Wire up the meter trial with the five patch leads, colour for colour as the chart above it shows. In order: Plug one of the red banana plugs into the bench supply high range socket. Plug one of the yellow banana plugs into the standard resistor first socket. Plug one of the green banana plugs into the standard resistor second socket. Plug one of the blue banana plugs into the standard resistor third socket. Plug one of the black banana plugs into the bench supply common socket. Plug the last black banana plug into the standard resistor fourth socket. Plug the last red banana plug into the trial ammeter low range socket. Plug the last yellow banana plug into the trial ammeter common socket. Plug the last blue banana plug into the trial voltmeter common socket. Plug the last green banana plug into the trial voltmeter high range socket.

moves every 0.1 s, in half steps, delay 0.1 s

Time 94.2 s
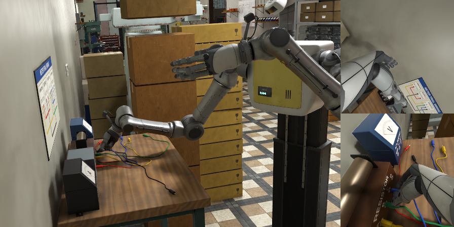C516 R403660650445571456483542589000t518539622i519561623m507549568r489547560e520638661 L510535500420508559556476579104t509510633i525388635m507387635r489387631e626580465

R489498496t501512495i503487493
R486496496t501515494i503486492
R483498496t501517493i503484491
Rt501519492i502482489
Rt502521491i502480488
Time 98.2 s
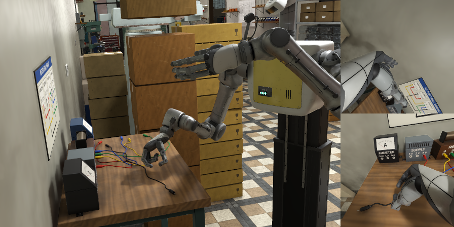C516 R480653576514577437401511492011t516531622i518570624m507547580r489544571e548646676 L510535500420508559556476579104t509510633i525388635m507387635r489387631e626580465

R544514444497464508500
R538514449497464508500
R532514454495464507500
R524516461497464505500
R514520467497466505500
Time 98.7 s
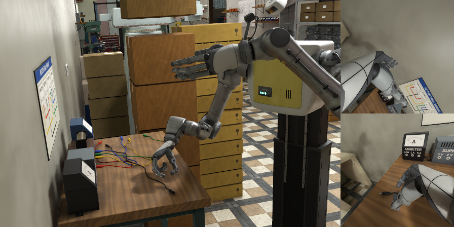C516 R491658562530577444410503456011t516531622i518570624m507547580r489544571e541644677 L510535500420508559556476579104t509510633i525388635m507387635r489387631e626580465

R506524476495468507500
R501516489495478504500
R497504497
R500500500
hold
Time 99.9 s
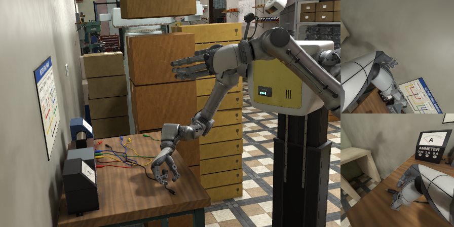C516 R491661559535576446416500445011t516531622i518570624m507547580r489544571e534640678 L510535500420508559556476579104t509510633i525388635m507387635r489387631e626580465

hold
R504512480500506500500
R507526462500512500500
R508528467
R506524482
R502518496
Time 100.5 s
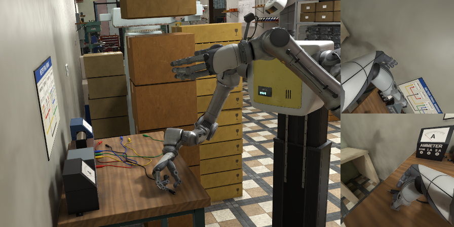C516 R492667553533577445414501450011t516531622i518570624m507547580r489544571e539645671 L510535500420508559556476579104t509510633i525388635m507387635r489387631e626580465

R501512502498502501500
hold
hold
Rt500500501
Ri500501500
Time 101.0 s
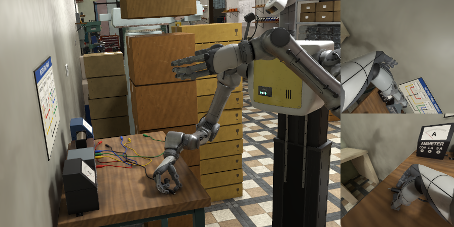C516 R492668553532576444413500450011t517531622i518570624m507547580r489544571e540646671 L510535500420508559556476579104t509510633i525388635m507387635r489387631e626580465

Ri500498500
Rt500504501i500495500
hold
Rt501504500i501495500
Rt501505500i501495500
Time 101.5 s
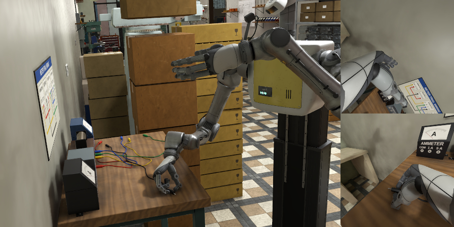C516 R492668553532576444413500450006t517534622i518566624m507547580r489544571e540646671 L510535500420508559556476579104t509510633i525388635m507387635r489387631e626580465

Ri501495500
Rt500504501i500495500
Rt500502500i500497499
Rt501507498i501493496m500500498r500500498
Rt501511496i502488494m500500496r500500497
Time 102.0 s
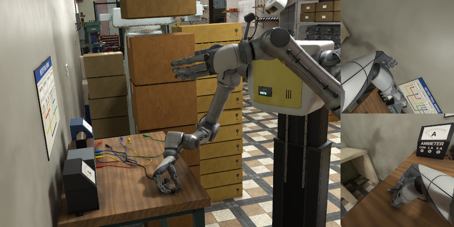C516 R492668553532576444413500450001t517537622i519562624m507547580r489544571e540646671 L510535500420508559556476579104t509510633i525388635m507387635r489387631e626580465

Rt501512496i502488494r500500497
Rt501512497m500500497r500500497
Rt501512497m500500497r500500497
Rt501511496m500500497r500500497
Rt501511496m500500497r500500497
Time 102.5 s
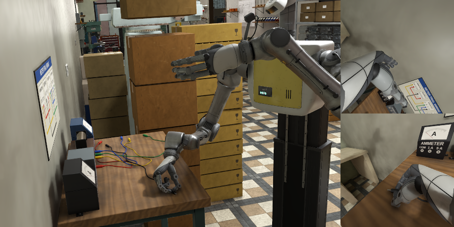C516 R492668553532576444413500450000t518538622i519560623m507547574r489544566e540646671 L510535500420508559556476579104t509510633i525388635m507387635r489387631e626580465

R501500502t501511496m500500497r500501497
R501484502
R501466502502502499500t501511497m500500497r500501497
R498460504503514497500t501508498i502492497m500500497r500501498
R494466508503528495500t500505499i501495498m500501498
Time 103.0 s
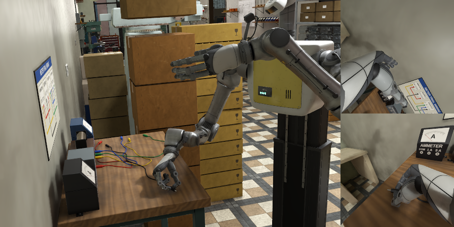C516 R491663553530577443411501454000t518538622i519560624m507547570r489545561e541646669 L510535500420508559556476579104t509510633i525388635m507387635r489387631e626580465

R489472512502536493500t501506498i501494497m500501499r500501499
R486478515502538493500t501508497i501492496m500501499
R480482517503538492500t501509497i501491496
R476484521503538492500t501510496i502490495
R470486523502538493500t501511496e515510463
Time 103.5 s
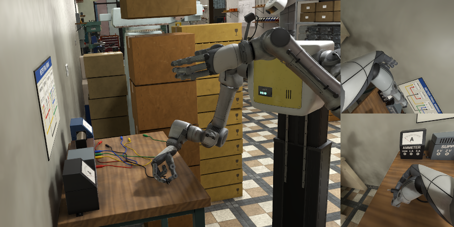C516 R486658557515576437401509487001t518538622i519560624m507548568r489546560e551651659 L510535500420508559556476579104t509510633i525388635m507387635r489387631e626580465

R467486526502536493500t501511496i502489494
R461486528501536492500t501511496
R460488530501538492500t501511496e491500474
R458492531501538492500e475496487
R455492531499536493500e479498481
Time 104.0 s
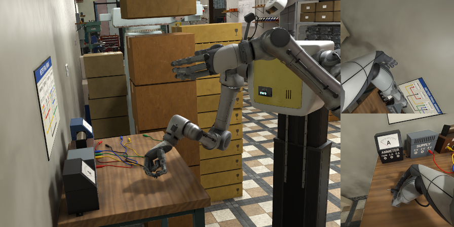C516 R474655564499576435404517521000t518538622i519560624m507548568r489546560e550652653 L510535500420508559556476579104t509510633i525388635m507387635r489387631e626580465

R451492532499536493500t501510497i502491496r500501500e479498476
R451494532499538493500t501508497i502492496e475494480
R451496532498538494500t501510497i502491496e468492485
R449496533496536493500t501511496i501490494e473494478
R447496533496536493500t501507498i501493497e477494467
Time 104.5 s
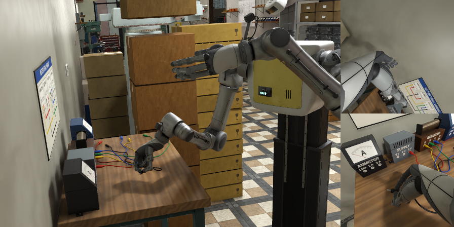C516 R460653572483575436418525552000t518538622i519560624m507548568r489547560e544651648 L510535500420508559556476579104t509510633i525388635m507387635r489387631e626580465

R448500532496536493500t501508497i501492496e480494462
R450500528495538494500t501510497i502491496e474492470
R451502526496538495500t501511496i502489494e465488478
R451504526496536495500t501511496e462486483
R450504525493536495500t501508497i501492496e465486475
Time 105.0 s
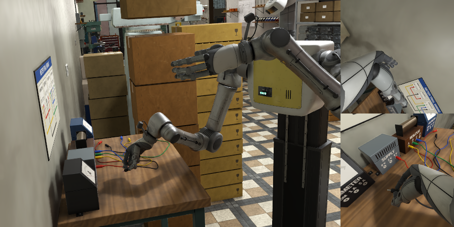C516 R444654580466574442442533575000t518538622i519560624m507548568r489547560e537648641 L510535500420508559556476579104t509510633i525388635m507387635r489387631e626580465

R453504522493536495500t501509497i501491496
R455506518495536497500t501508497i501492496
R458508515495538497500t501509497i502491496
R459512511493536498500t501510497i502490495e467482468
R454516508493532498500t501511496i502489494e462478477
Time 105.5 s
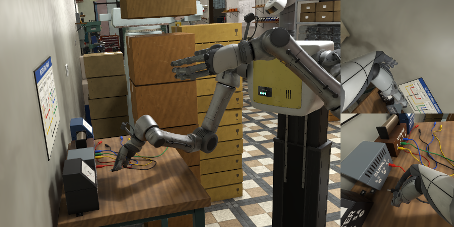C516 R430658585449572452475540588000t518538622i519561624m507548568r489547560e530645632 L510535500420508559556476579104t509510633i525388635m507387635r489387631e626580465

R450520506494526500500t501509497i501490495e464478473
R470514502497516500500t501510496
R493504501t501511496i502489494
Rt501509497i502491495
Rt501506498i501494497
